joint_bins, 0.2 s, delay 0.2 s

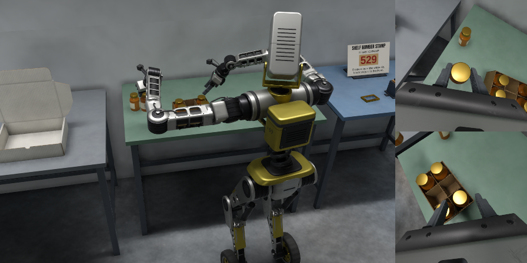R joints 102 3 -106 78 -84 42 15, 514 147 151, 29 51 -81, 87 -49 1, 64. L joints 43 88 -32 104 -104 67 25, 480 486 211, 61 10 -79, 15 -99 0, 42. Torso joints 385. Base. Camera -1128 790 1174, 75 -27 -60, -34 -94 1

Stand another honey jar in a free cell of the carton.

145 155 120 165 107 129 165 149 138 107 125 139 116 143 137 73 127 128 128 128
